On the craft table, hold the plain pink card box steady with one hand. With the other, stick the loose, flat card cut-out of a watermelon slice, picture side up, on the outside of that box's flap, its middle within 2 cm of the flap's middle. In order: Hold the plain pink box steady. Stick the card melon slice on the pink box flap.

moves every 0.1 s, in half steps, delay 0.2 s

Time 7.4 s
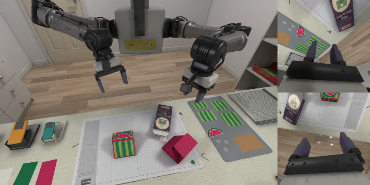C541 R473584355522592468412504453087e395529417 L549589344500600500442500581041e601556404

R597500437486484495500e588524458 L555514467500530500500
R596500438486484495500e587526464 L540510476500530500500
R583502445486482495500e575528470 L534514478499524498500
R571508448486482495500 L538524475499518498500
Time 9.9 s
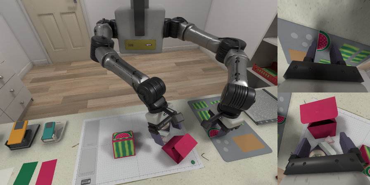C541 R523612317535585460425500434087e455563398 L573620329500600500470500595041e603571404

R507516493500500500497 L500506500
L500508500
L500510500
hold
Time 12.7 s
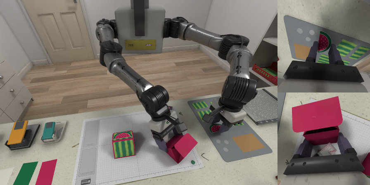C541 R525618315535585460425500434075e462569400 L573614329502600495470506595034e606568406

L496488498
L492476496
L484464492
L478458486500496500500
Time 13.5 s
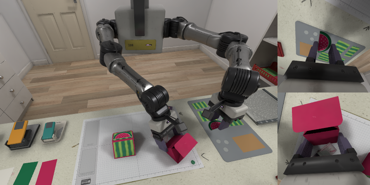C541 R525618315535585460425500434075e462569400 L567603325501600493463506593034e601564403

L441474466494476502500
L438488466494480502500
L437496467497484502500
L438504466497486502500
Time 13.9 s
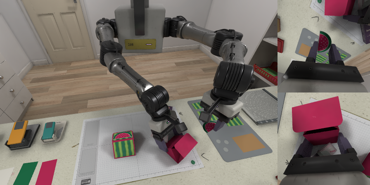C541 R525618315535585460425500434075e462569400 L556597319501600490446509584034e591560399

L442506468497488502500
L449508470498490501500
L458506476498492501500
L466504480497494500500
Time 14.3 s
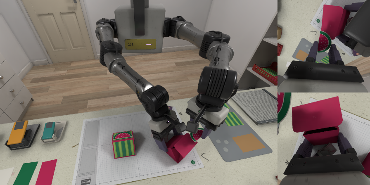C541 R525618315535585460425500434075e462569400 L544598313500599488438509578034e576560394

L475502486497494500500
L483502490
L491500494
hold
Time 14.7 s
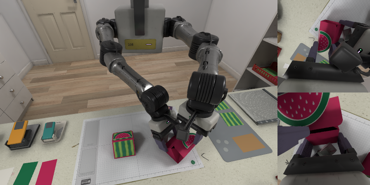C541 R525618315535585460425500434075e462569400 L537598309500599487434510575034e564560392

hold
L500500500
L500502500
L500508500
L500514500
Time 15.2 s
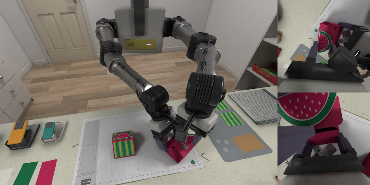C541 R525618315535585460425500434075e462569400 L536598309500599487434510575034e562560392

L500520500
L499522498
L499522498
L498518501
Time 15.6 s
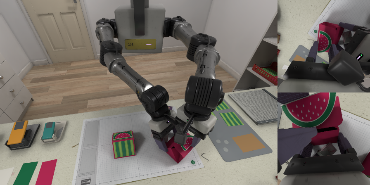C541 R525618315535585460425500434075e462569400 L536602309500599487434510575034e562562392

L498512501
L500506500500500500507
hold
hold
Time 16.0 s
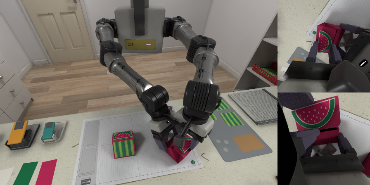C541 R525618315535585460425500434075e462569400 L536605309500599487434510575034e562564392

L500500500
hold
hold
hold
hold
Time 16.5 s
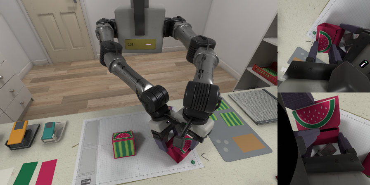C541 R525618315535585460425500434075e462569400 L536605309500599487434510575034e562564392

hold
hold
L506492491494498492500
L512484482489498481500
L511482477485498476500
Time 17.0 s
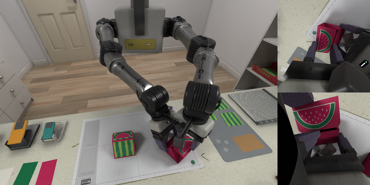C541 R525618315535585460425500434075e462569400 L536605308500599487434510575041e562564392

L511486477485500476500
L514492478485500476500
L512494479486500478500
L508502487491498484500
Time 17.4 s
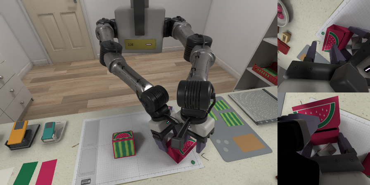C541 R525618315535585460425500434075e462569400 L539602304516596477437528572041e559562392

L501506494
L499512498
L500510500
L501510502
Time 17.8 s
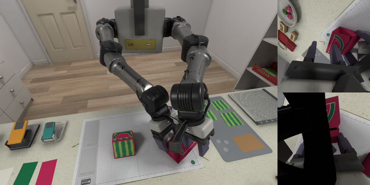C541 R525618315535585460425500434075e462569400 L540602301525593472439538570041e555562392

L501510502
hold
hold
L501508502500500500500
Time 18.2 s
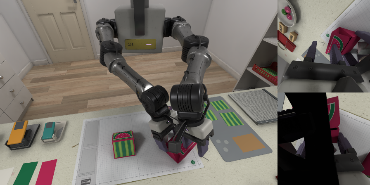C541 R525618315535585460425500434075e462569400 L540603301525593472439538570041e556562392

hold
L503508500
hold
hold
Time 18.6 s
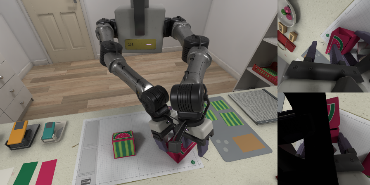C541 R525618315535585460425500434075e462569400 L540603301525593472439537570041e556562392

hold
R500500500500500500519 L502500503
L505490504
L510474507
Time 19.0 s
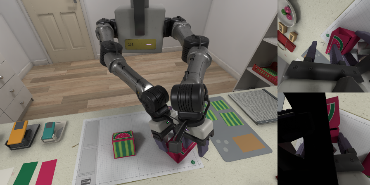C541 R525618315535585460425500434075e463569400 L540603301524593472439537570041e556562392

L514458512e534470503
L524444522e557458508
R500498500 L533438533501500502500
R496488505 L542444544509500509500
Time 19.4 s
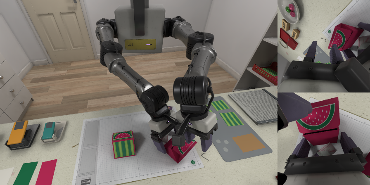C541 R525618315535585460425500434094e463569400 L542597303525593472439538570041e560559392

R491478511 L545454552515500514540
R481460518 L547464558519500516540
R474442526 L548468559518500514540
R467426533e425428495 L546474553515500514540
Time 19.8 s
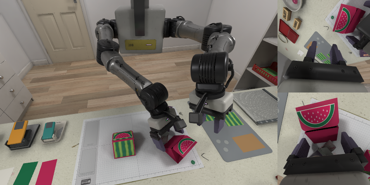C541 R524615316535585460425500434094e459567399 L550586313519596478437530572041e576552395

R467420539e431420500 L538478546513500511540
R470430534 L531484537510500507535
R479446525 L523488528506500505500
R488472514 L513494515504500505500
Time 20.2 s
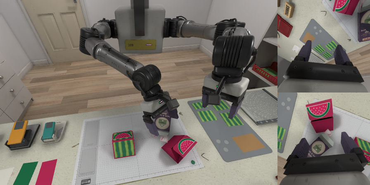C541 R518600323535585460425500434094e445553398 L559581323511599487435517574072e590550400

R496490505
hold
L500500500
hold
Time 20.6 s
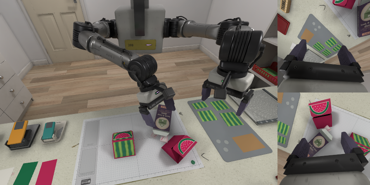C541 R515595326535585460425500434094e439547399 L562579326509599489435514574094e595550402

hold
hold
hold
hold
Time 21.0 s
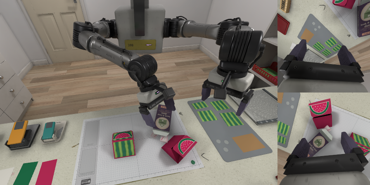C541 R515595326535585460425500434094e439547399 L562579326509599489435514574094e595550402

hold
hold
hold
hold
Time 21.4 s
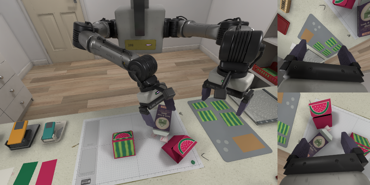C541 R515595326535585460425500434094e439547399 L562579326509599489435514574094e595550402

done
